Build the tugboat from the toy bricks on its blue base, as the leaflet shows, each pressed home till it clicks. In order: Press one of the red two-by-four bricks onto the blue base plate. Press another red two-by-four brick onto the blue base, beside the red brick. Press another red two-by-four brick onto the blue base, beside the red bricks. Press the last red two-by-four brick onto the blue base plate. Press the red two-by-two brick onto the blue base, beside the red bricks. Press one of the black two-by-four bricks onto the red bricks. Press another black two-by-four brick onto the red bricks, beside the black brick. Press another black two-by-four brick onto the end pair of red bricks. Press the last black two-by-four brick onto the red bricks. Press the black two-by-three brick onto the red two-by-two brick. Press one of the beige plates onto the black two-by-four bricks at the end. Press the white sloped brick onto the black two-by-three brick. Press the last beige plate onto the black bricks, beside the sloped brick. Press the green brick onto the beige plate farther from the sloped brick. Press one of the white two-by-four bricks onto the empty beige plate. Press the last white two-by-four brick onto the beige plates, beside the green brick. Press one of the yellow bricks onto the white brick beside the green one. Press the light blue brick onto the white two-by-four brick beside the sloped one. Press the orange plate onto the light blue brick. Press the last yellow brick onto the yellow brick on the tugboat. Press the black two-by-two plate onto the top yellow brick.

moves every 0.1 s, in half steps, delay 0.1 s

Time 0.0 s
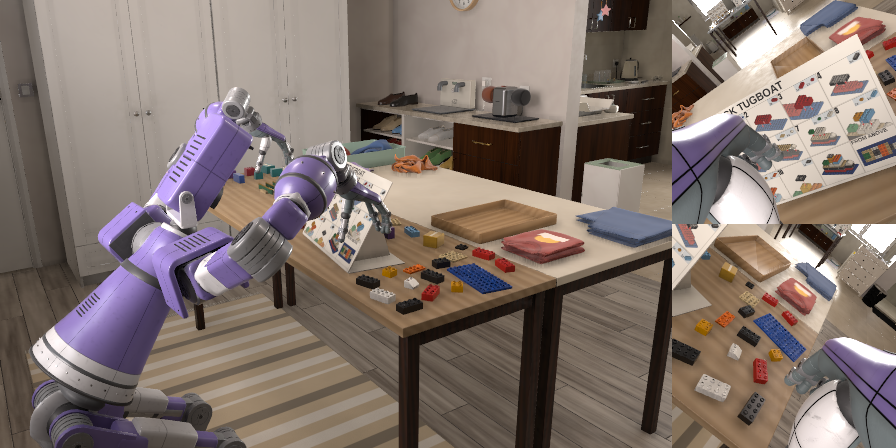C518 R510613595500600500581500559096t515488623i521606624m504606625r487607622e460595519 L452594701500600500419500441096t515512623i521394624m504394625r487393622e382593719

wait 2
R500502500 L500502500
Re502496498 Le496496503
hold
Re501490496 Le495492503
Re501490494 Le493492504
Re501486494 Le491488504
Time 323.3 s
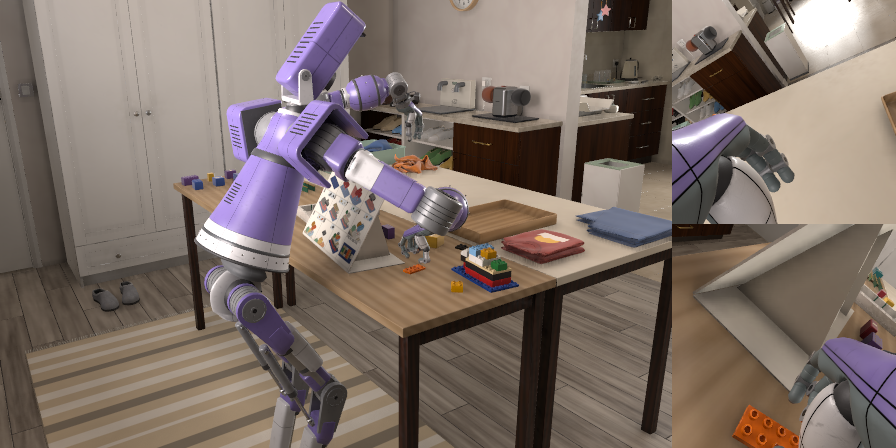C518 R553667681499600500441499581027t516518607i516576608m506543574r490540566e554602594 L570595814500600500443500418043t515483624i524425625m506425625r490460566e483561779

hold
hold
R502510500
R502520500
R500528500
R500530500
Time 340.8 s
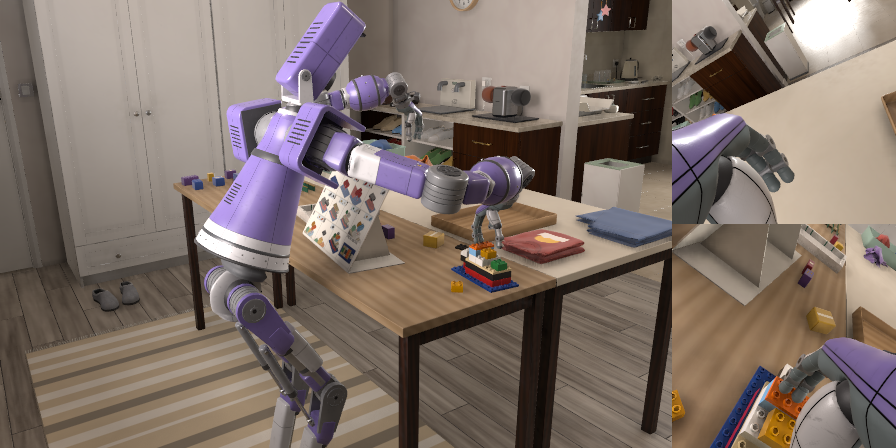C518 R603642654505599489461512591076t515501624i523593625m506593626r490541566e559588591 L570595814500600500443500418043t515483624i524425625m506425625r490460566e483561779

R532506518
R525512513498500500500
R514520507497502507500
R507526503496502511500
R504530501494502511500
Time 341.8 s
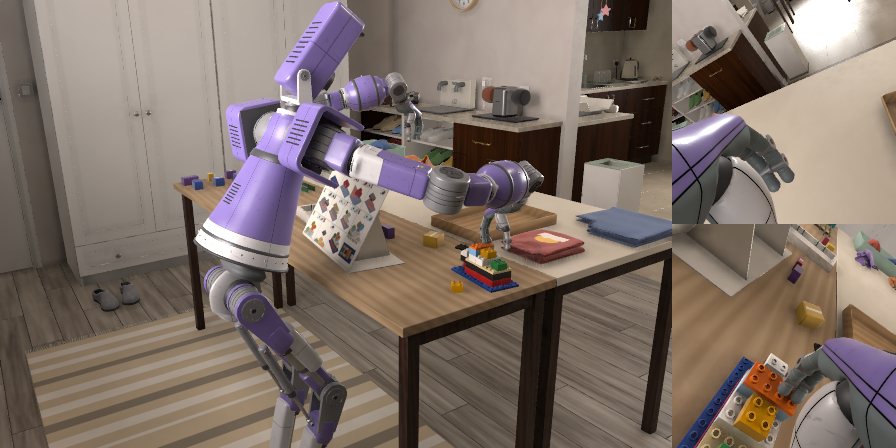C518 R608645657505600493461509592074t515501624i523590625m506591625r490541566e561589597 L569595814500600500443500418043t515483624i524425625m506425625r490460566e483561778

R501502496i500504500m499504501
R501496494i500504500
R501488496
R502486498
R502490500i500499500m501499500
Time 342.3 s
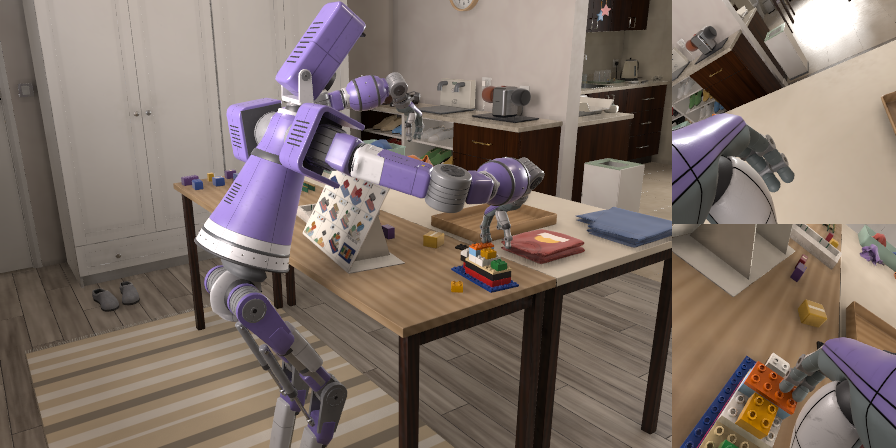C518 R608642657504599489461512591078t515501624i523595625m505595626r490541566e561588597 L570595814500600500443500418043t515483624i524425625m506425625r490460566e483561779

Ri500498500m501498500
hold
hold
R489488498500502500500t500506500i500496500m500496499
R478478494500506500500t500511500i500490500m500491499
R457486488504516499500t500513500i500488500m500488500
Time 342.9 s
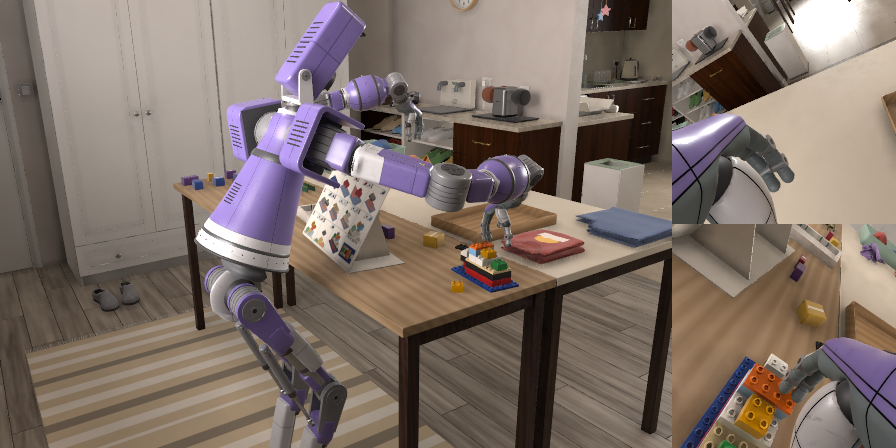C518 R607640656505599489462512592071t515504624i523590625m506590625r490541566e560587594 L570595814500600500443500418043t515483624i524425625m506425625r490460566e483561779

R433502481506526499500t500501500i500498500m500496500
R413516473508534500500t500510500i500496500m500496500r500500499
R401524467509540502500t500501500r500500501
R410534457511542502500t500504500i500495500m500495500
R424548446511542502500t500505500i500497500r500500501
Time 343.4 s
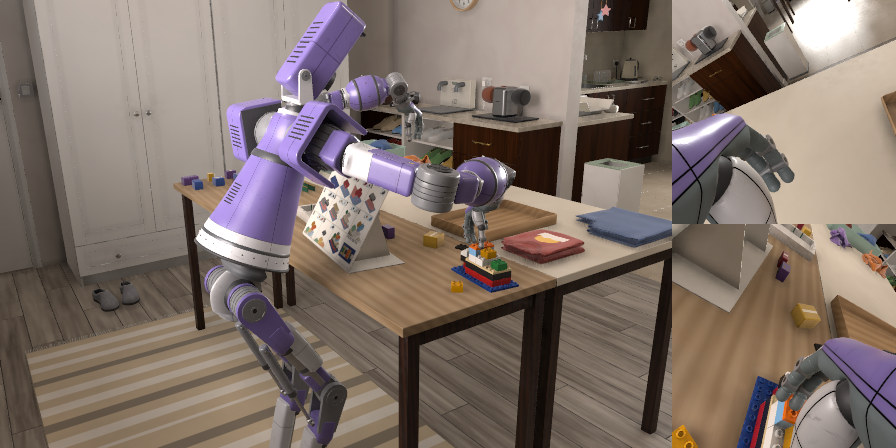C518 R587643650503600493489507599050t515516624i523580625m506581625r490540566e544579571 L570595814500600500443500418043t515483624i524425625m506425625r490460566e483561779

R454564454511538502500t501519497i500491499m500491498r500500497
R477576468509534504500t500502500i500498500m500498500r500500499
R493568485505520503500t499494500i500501500m500501500r500500501
R499550494502510502500t499489501m500504501
R500528500r500500501
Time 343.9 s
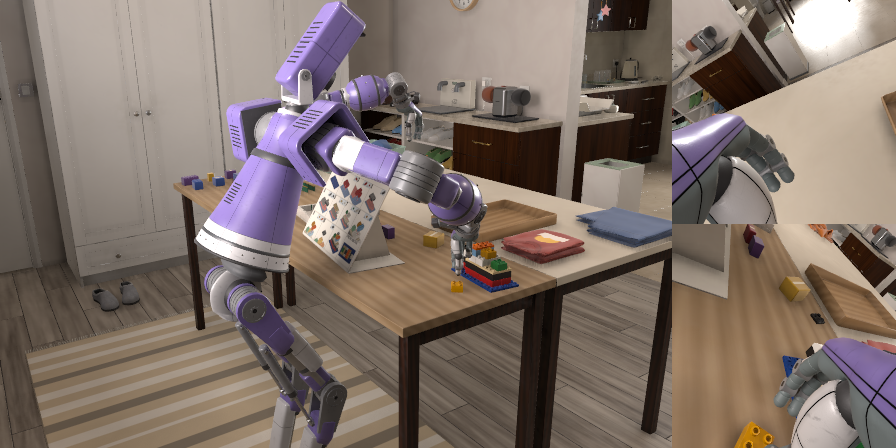C518 R578659642500600500516500599042t515520624i523577625m506577625r490540566e539576566 L570595814500600500443500418043t515483624i524425625m506425625r490460566e483561779

R500510500
R500502500
hold
R500502500
R500514500
R500526500
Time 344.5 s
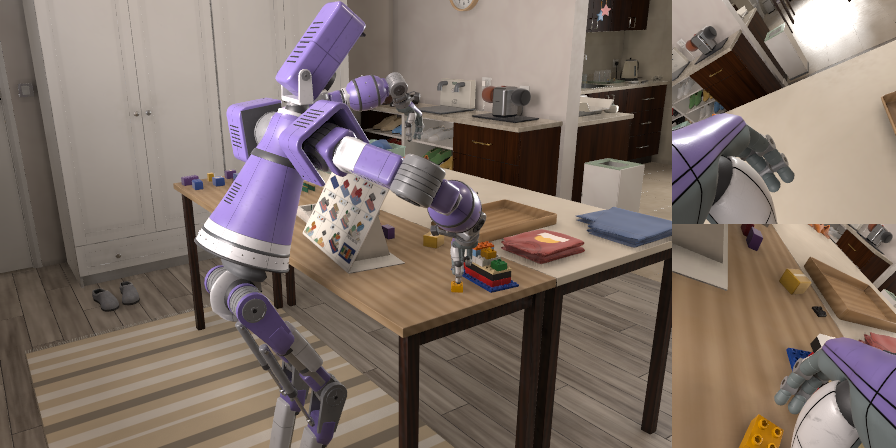C518 R578662642500600500518500598047t515516624i523578625m506578625r490540566e539577566 L570595814500600500443500418043t515483624i524425625m506425625r490460566e483561779

R500532500
R500530500
R500518500
hold
hold
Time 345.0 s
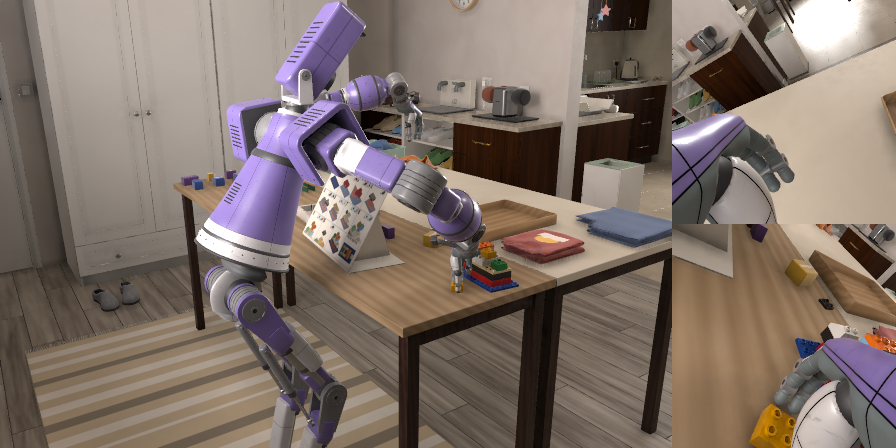C518 R578668642500600500518500598047t515516624i523578625m506578625r490540566e540580568 L570595814500600500443500418043t515483624i524425625m506425625r490460566e483561779

Rt500503500i500498500m500498500
Rt500509500i500492500m500492500
Rt500512500i500488500m500488500
Rt500511500i500488500m500488500
Rt501504499i500498499m500498499r500500499
Rt502517495i499494498m500495497r500500497
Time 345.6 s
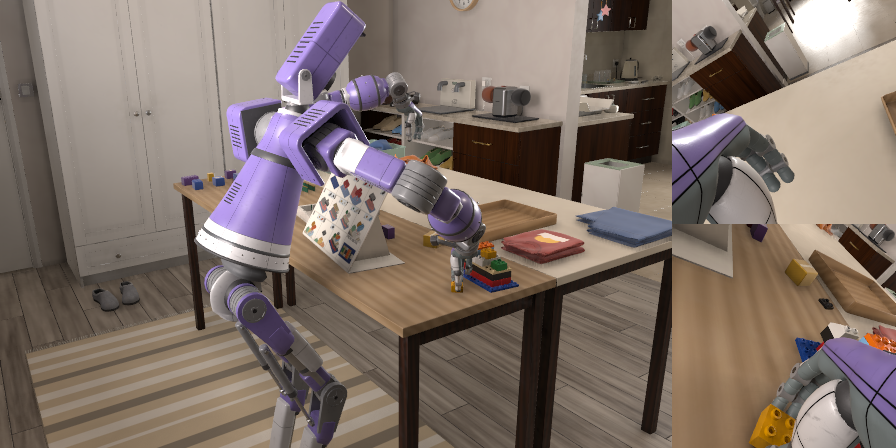C518 R578668642500600500518500598028t515524625i524567626m506568626r490540566e540580568 L570595814500600500443500418043t515483624i524425625m506425625r490460566e483561779

Rt503531488i498488495m499489494
Rt504535486i498483495m499484494r500500497
R500498500i498481494m499482493r500500497
R500482500r500500497
R500460500500502500500t504534486r500500497
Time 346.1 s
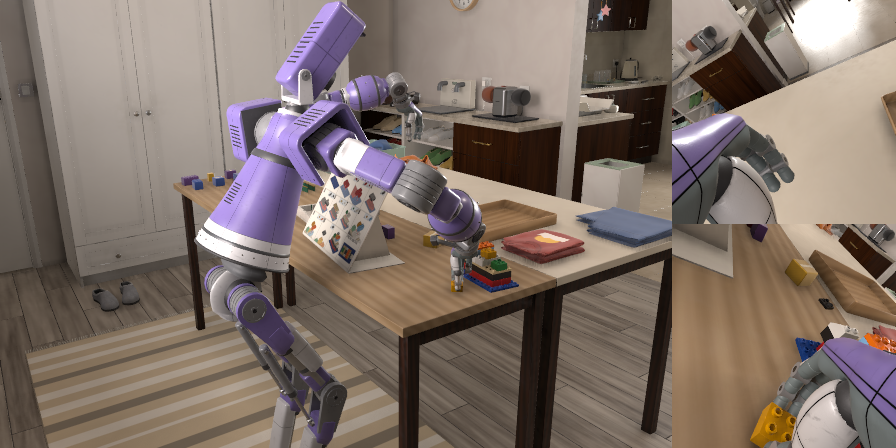C518 R578667642500600500518500598025t515527624i523568625m506568624r490541561e540579567 L570595814500600500443500418043t515483624i524425625m506425625r490460566e483561779

R505440503500516500500r500500497
R509426506500532500500
R517426513500544500500i498483495m500484494r500501498
R529428521500550500500t503533486r500501498
R541438528500554502500
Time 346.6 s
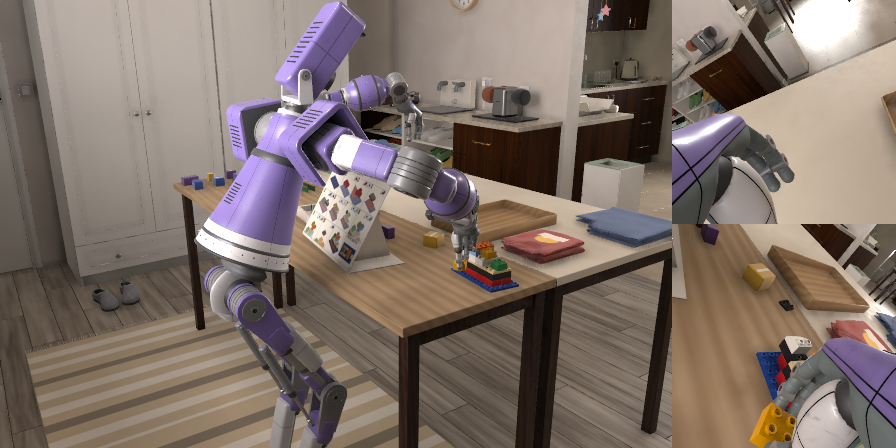C518 R582649644500600500545500589025t515528624i524568625m507568625r490541557e537571564 L570595814500600500443500418043t515483624i524425625m506425625r490460566e483561779

R552446532500556502500t503532487r500501499
R559456539500556500500
R564464542502558498500t503531488i498484495m498484494r499501499e543540540
R566476542502556498500t503530488m498485494
R564488542500554500500
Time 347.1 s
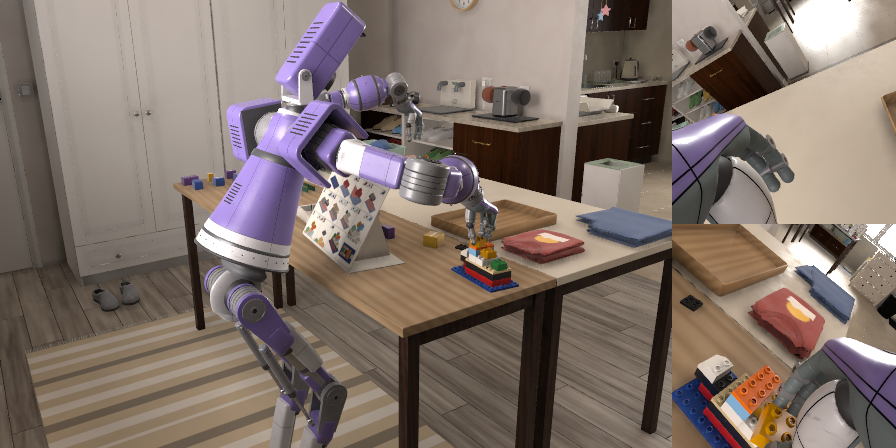C518 R597638654500600501583500555026t515528624i524568625m506568625r489543556e546579572 L570595814500600500443500418043t515483624i524425625m506425625r490460566e483561779

R543514530500538500500t503529489
R522532516500520500500
R505530503
R500514500500502500500
hold
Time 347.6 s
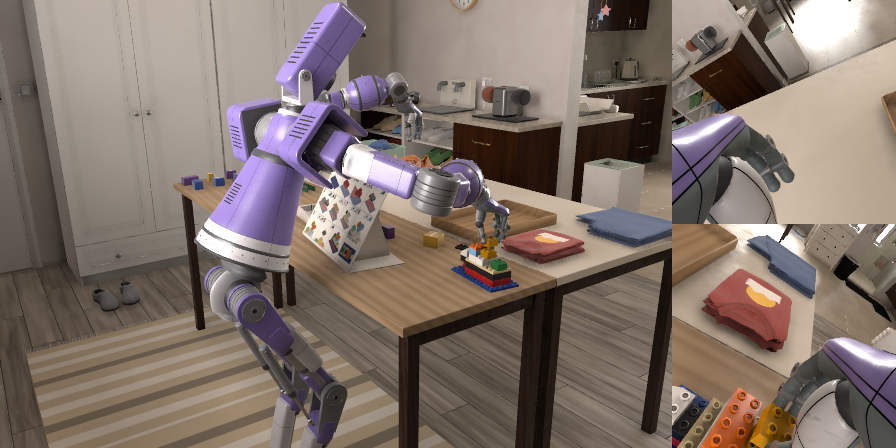C518 R603642658500600501592500539026t515527624i524568625m506568625r489543556e550586579 L570595814500600500443500418043t515483624i524425625m506425625r490460566e483561779

hold
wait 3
R498502498
R497504496
R497504496
R498506498
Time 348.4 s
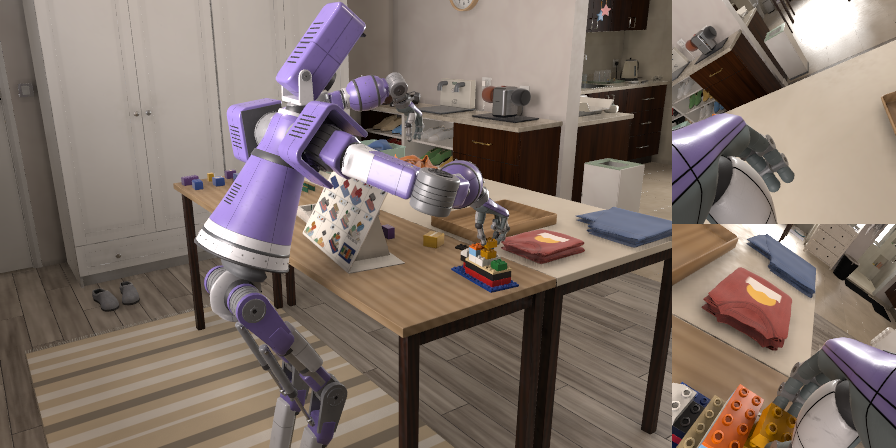C518 R603643658500600501592500539026t515527624i524568625m506568625r489543556e550586579 L570595814500600500443500418043t515483624i524425625m506425625r490460566e483561779

R500508500
R500510500
R500506502
R498504502
hold
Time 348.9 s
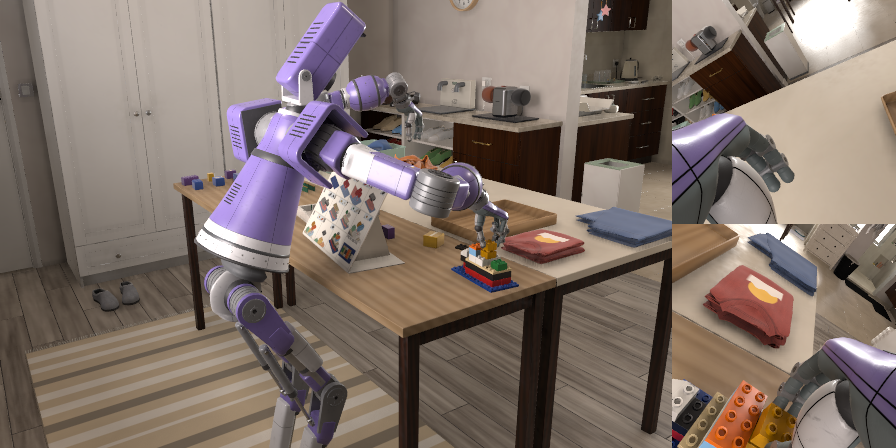C518 R603644658500600501592500539026t515527624i524568625m506568625r489543556e550587579 L570595814500600500443500418043t515483624i524425625m506425625r490460566e483561779

hold
R500504500
R500506500
R500512500
R500518500498500500500
R500520500496500501500t503530488
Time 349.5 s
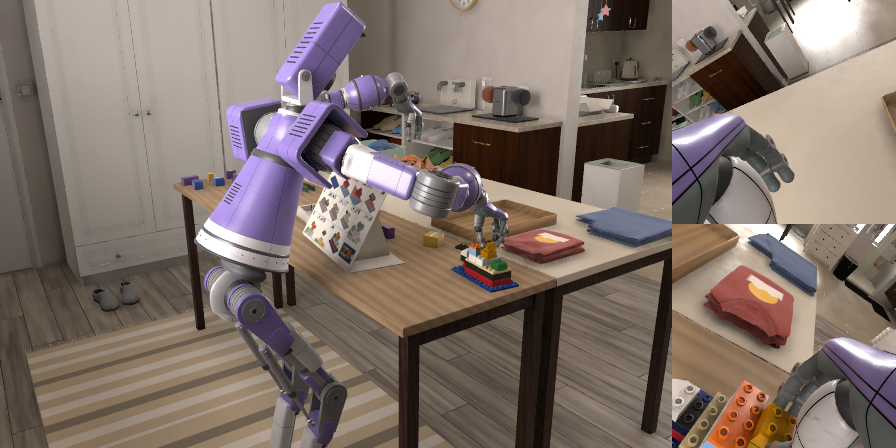C518 R603645658500600501592500539026t515527624i524568625m506568624r489543556e550587579 L570595814500600500443500418043t515483624i524425625m506425625r490460566e483561779

R498518500494500499500
R498516500t503532487i498484495
Rt504534487i498483495m500484494
R500510498500500502500t504534486
R500506498504500501500t504535486
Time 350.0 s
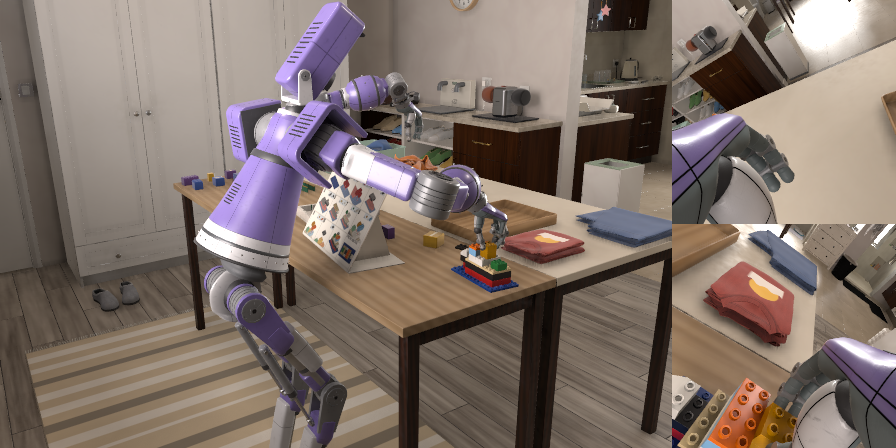C518 R603646658501600499592500539025t514527624i523567625m506568624r489543556e551588580 L570595814500600500443500418043t515483624i524425625m506425625r490460566e483561779

Rt504534486
R500504500502500502500
R500504500
hold
Rt504533487m499485494
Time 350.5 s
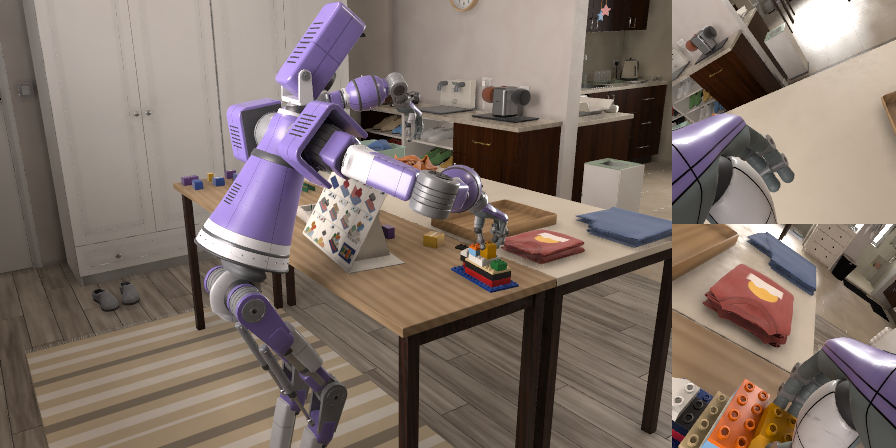C518 R603646658500600501592499539026t514527624i523568625m507568625r489543556e550587579 L570595814500600500443500418043t515483624i524425625m506425625r490460566e483561779

hold
Rt503525492i498487497m500488496
Rt501509498i499496499m500496499
R500502500t500499500i500501500m500501500
Rt500499500m500501500
R500498500t500499500i500502500m500502500
R498484500t500498500i500502500m500502500
R499468506500498500500t500493500i500506500m500506500r500499502
R499466533500496500500t500492500i500507500m500507500r500499505
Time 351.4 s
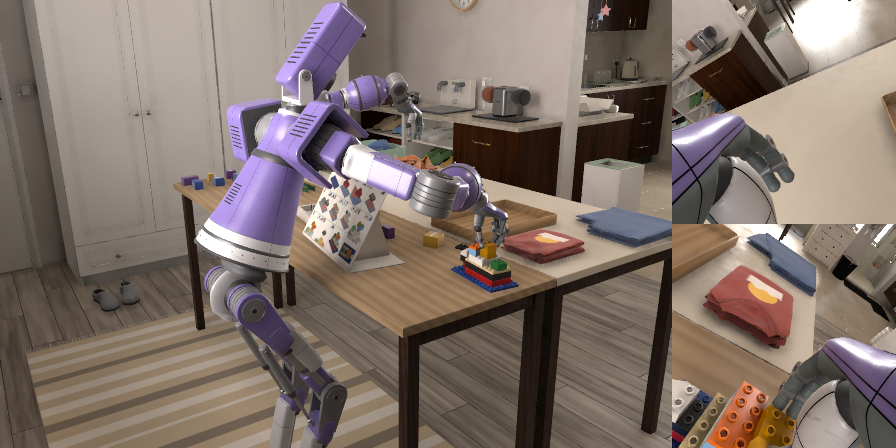C518 R603643659500600501592499539035t514523624i523572625m506572625r489542556e550586579 L570595814500600500443500418043t515483624i524425625m506425625r490460566e483561779

R495472566500492500500t501495500i500504500m500504500r501499505
R495492595500488500500r501499506
R494512609500484500500r500499505e539538582
R491524616500482500500r500499504e535536591
R492526618500480500500
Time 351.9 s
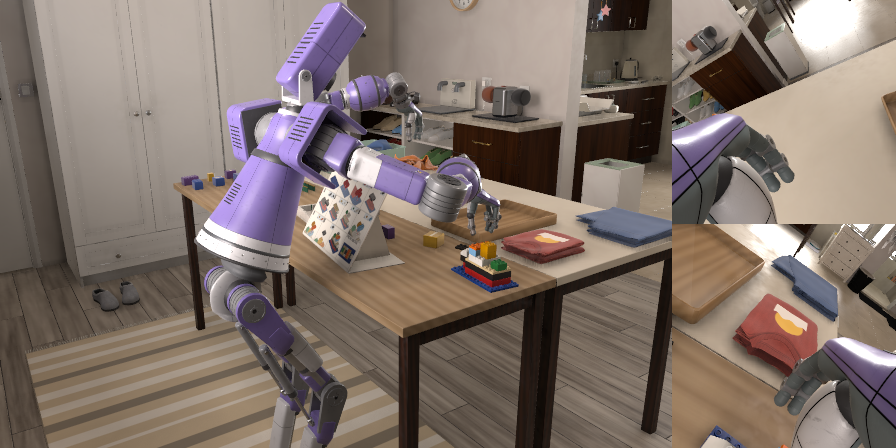C518 R601642683500600501587500550044t515517624i523576625m506576625r490540565e559595597 L570595814500600500443500418043t515483624i524425625m506425625r490460566e483561779

R493526616500482500500r500500501
R491530616500482500500r500500501
R494530618500480498500
R493532616500480498500
R493536604500484498500e500514592
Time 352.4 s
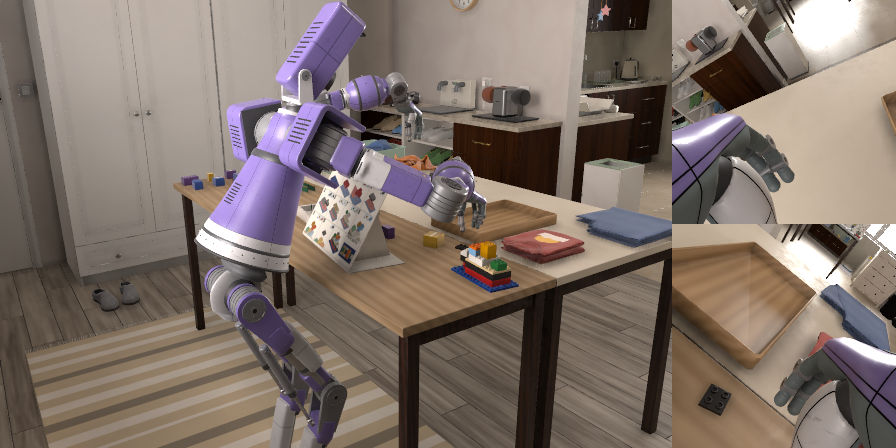C518 R599650714499600500577501564044t515517624i523576625m506576625r490540566e563602624 L570595814500600500443500418043t515483624i524425625m506425625r490460566e483561779

R495540583502488498500e495510575
R496544550502492500500
R499542523502496500500
R501530504
R502510500
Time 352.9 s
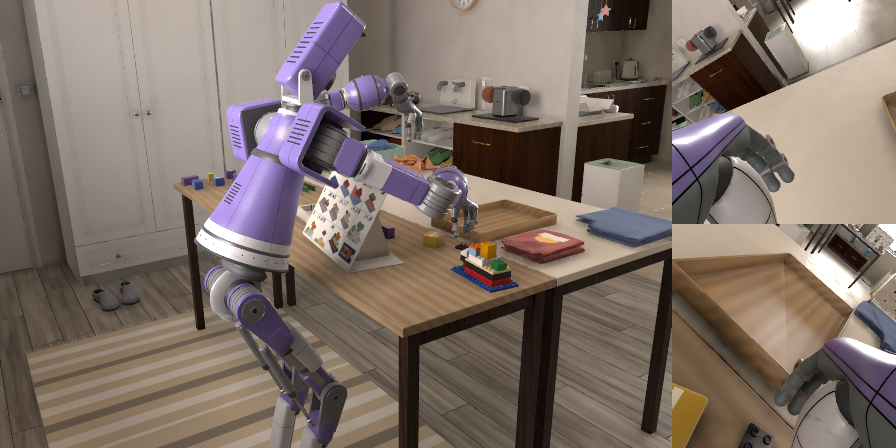C518 R598659726500600500572500569044t515517624i523576625m506576625r490540566e561605636 L570595814500600500443500418043t515483624i524425625m506425625r490460566e483561779

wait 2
R500500500
Rt500497501i500504501m499495498
Rt500488502i498514502m499480487
Rt500478500i495522500m499473472
Rt500476498i493521498m500475459
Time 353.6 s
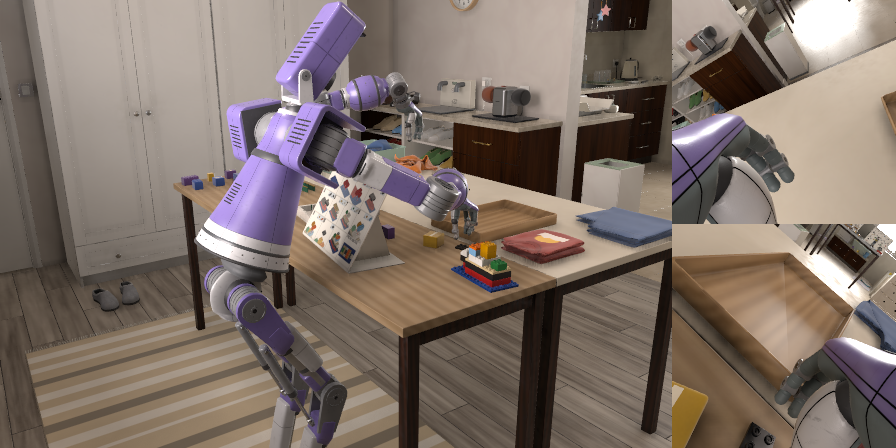C518 R598660726500600500572500569050t515510626i522586627m505562616r490540566e561605636 L570595814500600500443500418043t515483624i524425625m506425625r490460566e483561779

Rt500482497i494515496m501488465
Rm501496483
Rm500499493
Rt500499500m500500497
Rm500500497
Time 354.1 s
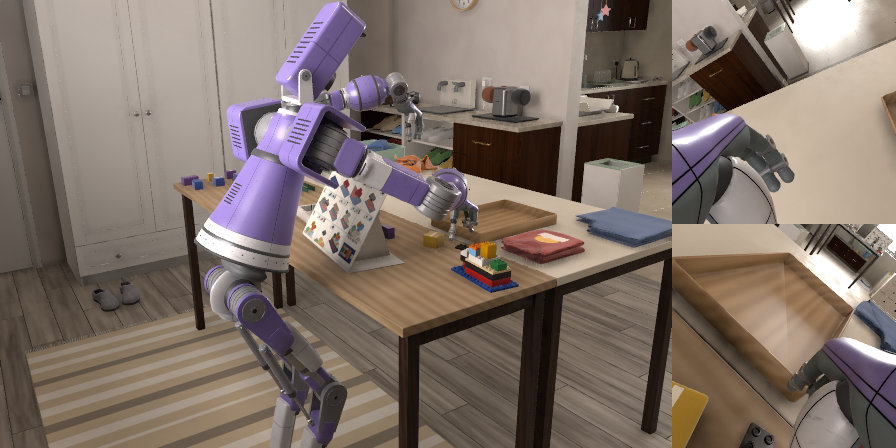C518 R598660726500600500572500569070t515488623i515601625m506543576r490540566e561605636 L570595814500600500443500418043t515483624i524425625m506425625r490460566e483561779

hold
hold
R500504500t500504501i500497500
R500508500t500509501i500491500
R500512500t500512501i500491500
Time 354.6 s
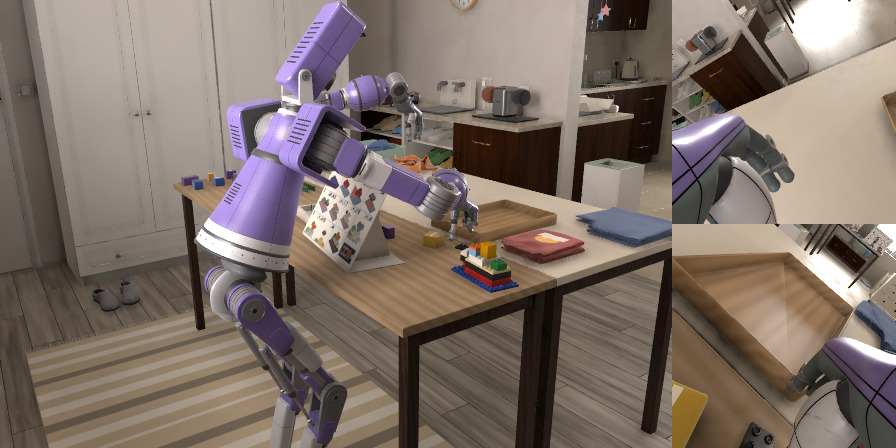C518 R598661726500600500572500569063t515492624i515596627m506544574r490540566e561606636 L570595814500600500443500418043t515483624i524425625m506425625r490460566e483561779

R500510500t500512499i500494498
R500510500t500511494i500492490
R500510500t500512488i500488483
R500510500t501511484i501490484
R500510500t500505491i500498493
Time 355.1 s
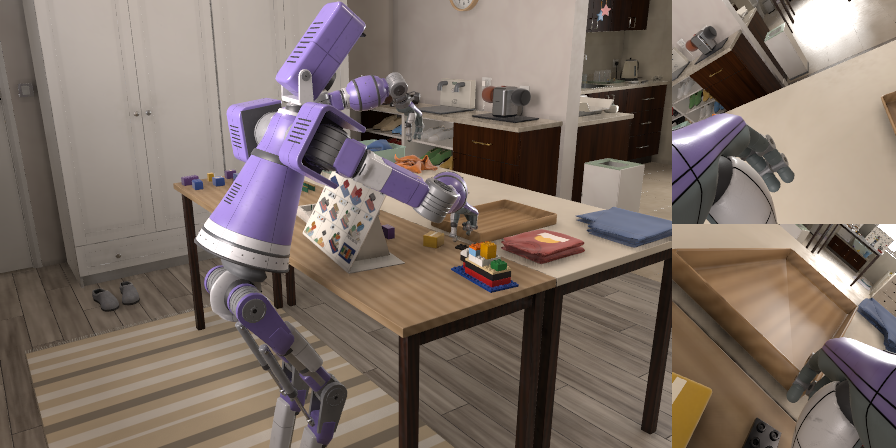C518 R598663726500600500572500569033t516513613i516578610m506544574r490540566e560607637 L570595814500600500443500418043t515483624i524425625m506425625r490460566e483561779

R500510500t500505494i500498498
R500510502t499504499i500496499m500500499r500500499
R500510502t500501498i500499499m501500500r500499500
R500512500t500503499i500497499m501500500r500500499
R500518498t501509497i501493497m500500497r500501498
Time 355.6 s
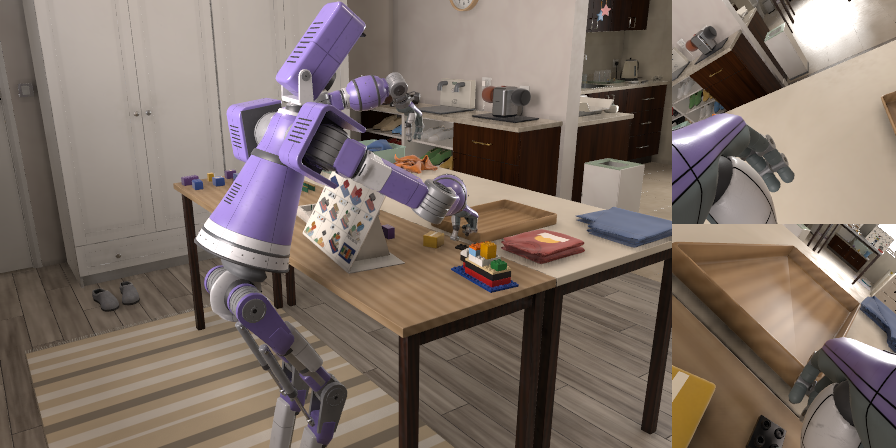C518 R599666726500600500572500569027t516517607i516576608m507544574r490540566e559608637 L570595814500600500443500418043t515483624i524425625m506425625r490460566e483561779

R500522500t500500499i500499500m499500500r500501500
R500528500i499503501r500500501
R500532500m500500502
R500528500
R500520500
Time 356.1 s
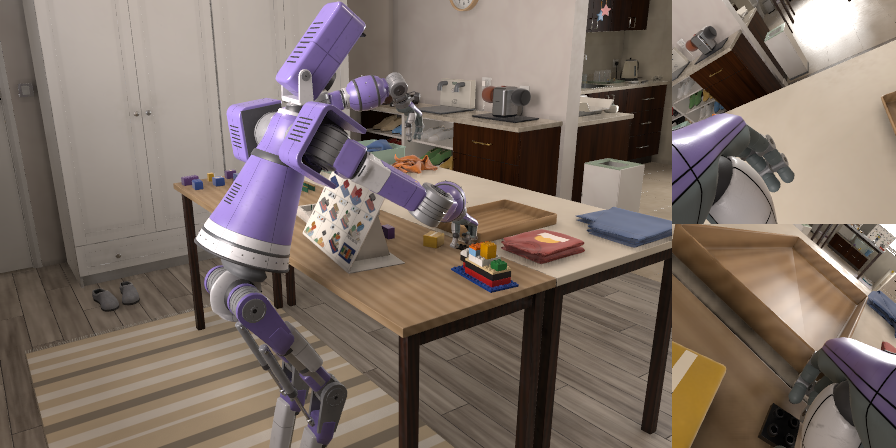C518 R599673726500600500572500569027t516518606i516576608m506544574r490540566e557611639 L570595814500600500443500418043t515483624i524425625m506425625r490460566e483561779

hold
R500504500
hold
hold
Rt501505500i501495500
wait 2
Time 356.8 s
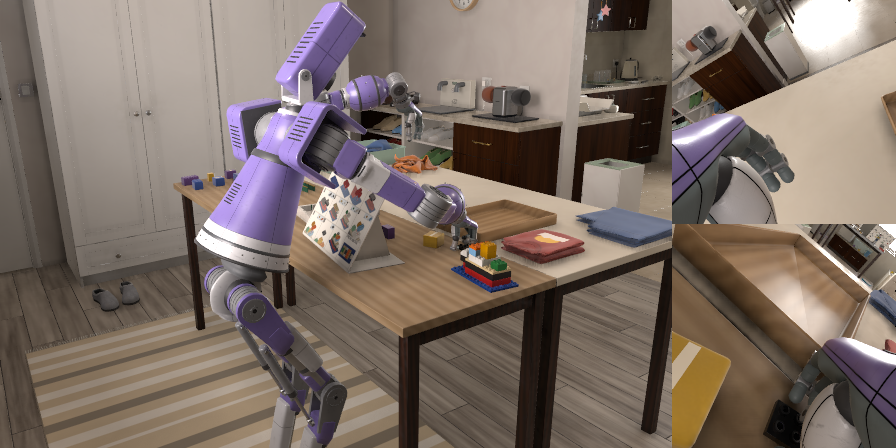C518 R599674726500600500572500569024t516520606i517573607m506544574r490540566e557611639 L570595814500600500443500418043t515483624i524425625m506425625r490460566e483561779

Ri500496501
Ri500496501
Rt500501500i500496501
Rt501503500i501495500
Rt501504500
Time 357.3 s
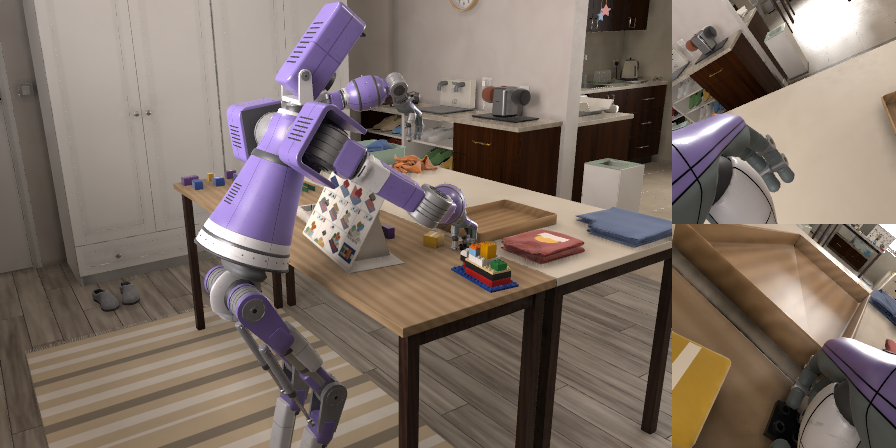C518 R599674726500600500572500569017t517524607i517567608m506544574r490540566e557611639 L570595814500600500443500418043t515483624i524425625m506425625r490460566e483561779

Rt500501500i500499500
Rt500503499i500497499m500500497r500500498
Rr500500497
Rt500504499i501496499m500500497
Rm500500497r500500497
Rm500500497r500500497
Rm500500497
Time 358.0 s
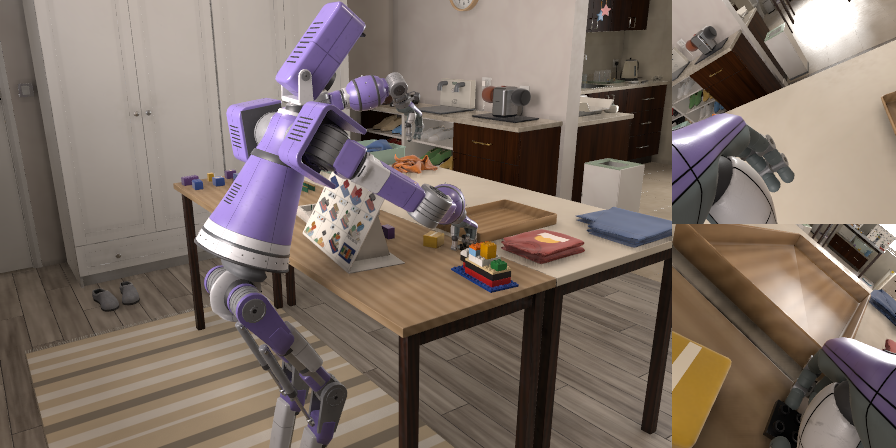C518 R599674726500600500572500569016t517525607i518567608m506544570r490540562e557611639 L570595814500600500443500418043t515483624i524425625m506425625r490460566e483561779

R500496500m500500497r500501497
R500484500
R500466500i500495498m500500497r500501498
R500448498500502500500
R501436485500506500500e520472478
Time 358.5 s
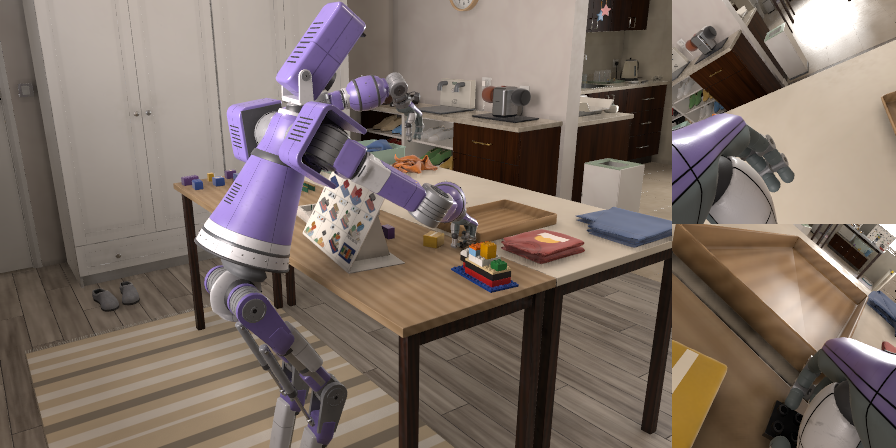C518 R598669726500600500573500569016t517525607i517567608m506544565r490542558e559609637 L570595814500600500443500418043t515483624i524425625m506425625r490460566e483561779

R503426467500510500500
R505428444500512500500
R505440423500514502500
R506454409498514502500
R508466400498514500500
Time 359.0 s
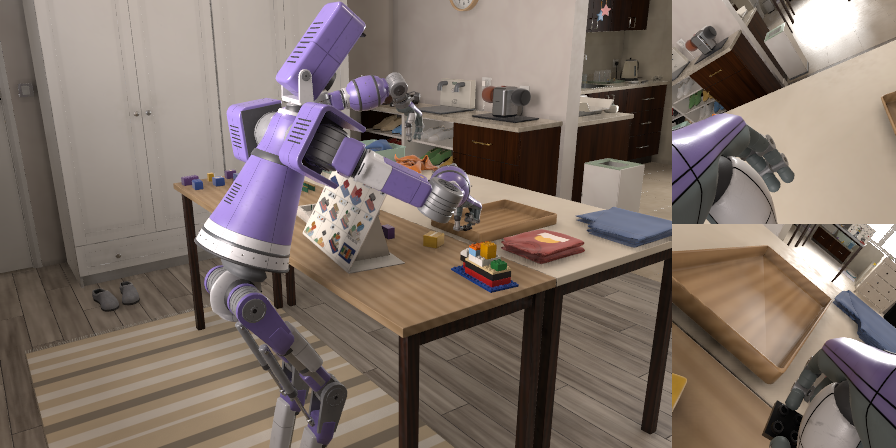C518 R599652712500600501579500561015t517525607i517567608m506544564r490542558e562603621 L570595814500600500443500418043t515483624i524425625m506425625r490460566e483561779

R508472398498516500500
R507472394500516502500e490470410
R507472394500514502500e485464409
R507474396498514500500e480464414
R506476399498516500500e477466419
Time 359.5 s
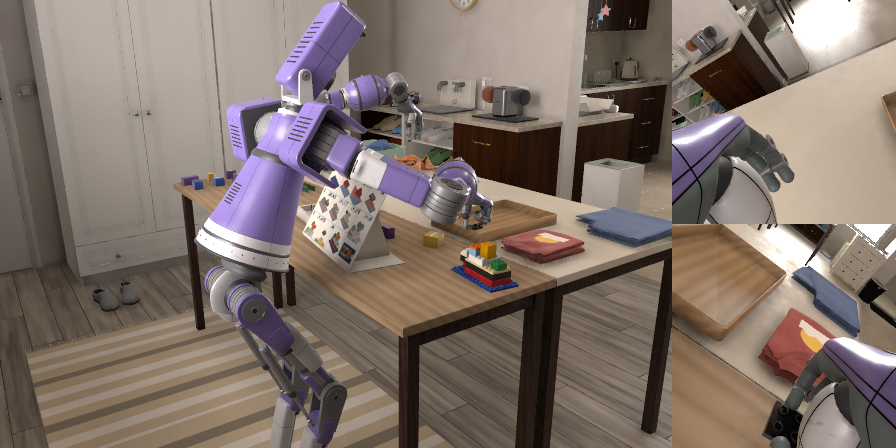C518 R601644685500600501587500550015t517525607i517567608m506544564r490542558e559595597 L570595814500600500443500418043t515483624i524425625m506425625r490460566e483561779

R508476400500516502500e472462422
R505484407500514502500e469462429
R506490419500510500500
R504508438498506500500
R503522467
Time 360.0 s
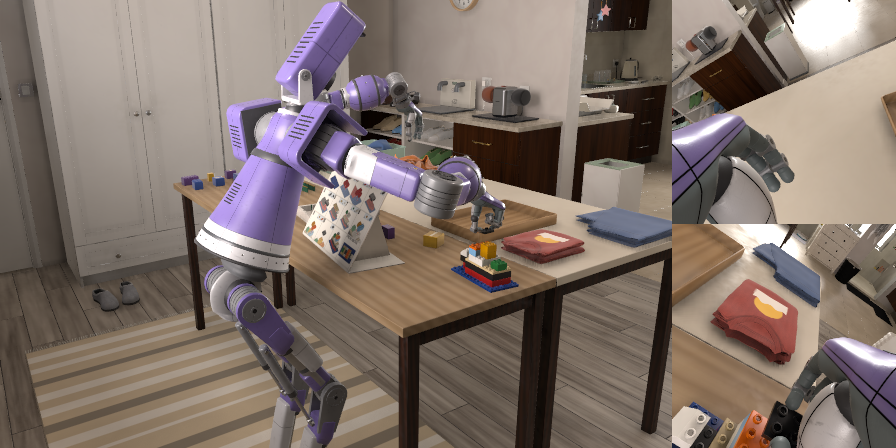C518 R603640661500600501592500539015t517525607i517567608m506544564r490542558e551587580 L570595814500600500443500418043t515483624i524425625m506425625r490460566e483561779

R502526487
R501514496
hold
hold
hold
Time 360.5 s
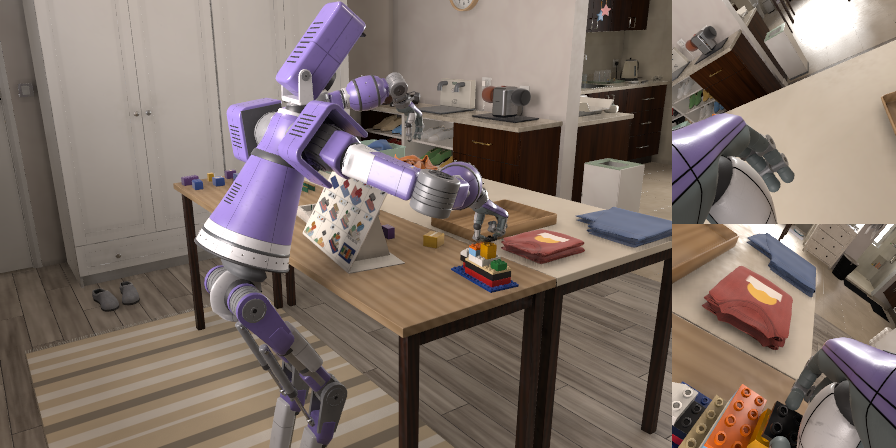C518 R603644658500600500592500539015t517525607i517567608m506544564r490542558e550587579 L570595814500600500443500418043t515483624i524425625m506425625r490460566e483561779

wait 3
R500504502
R500508502500498500500
R500510500
R500508500
R500506500
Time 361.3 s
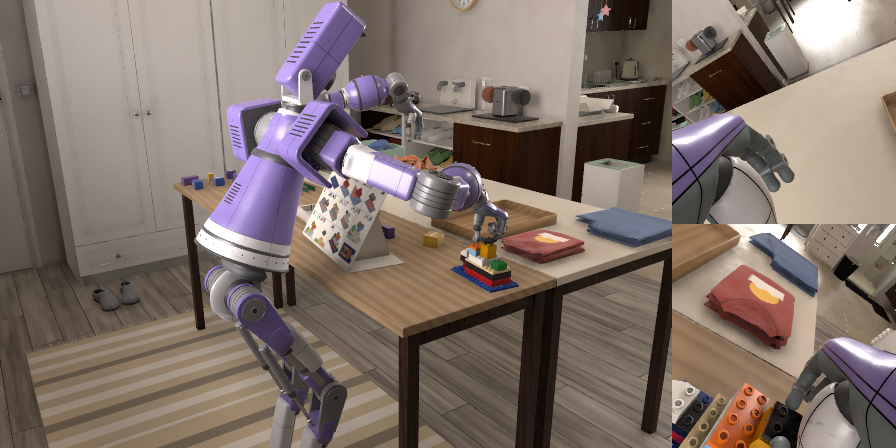C518 R603645659500600500592500539015t517525607i517567608m506544564r490542558e550588580 L570595814500600500443500418043t515483624i524425625m506425625r490460566e483561779

R500506500
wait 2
Rt499502499i500496499m500501500
Rt500501500i500499500m500501500
R502500502t500499500i500501500m500499500
Rt500498500m500499500
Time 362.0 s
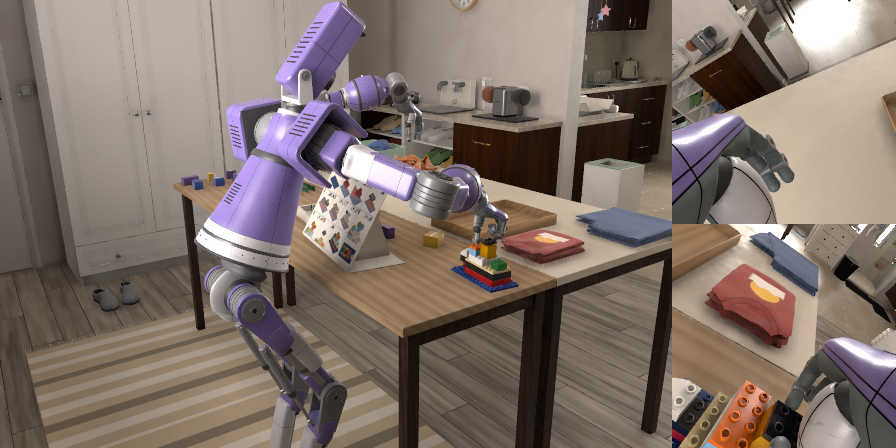C518 R603646659500600500592500539016t517525607i517567608m506545564r490542558e550588580 L570595814500600500443500418043t515483624i524425625m506425625r490460566e483561779

R500494500t500497500i500502500
R500488500t500497500i500503500
R500478500t499495500i499506500m500500502r500499502
R500474500t499495500i499507500m500500506r500499505
R500472500m500500506r500499506
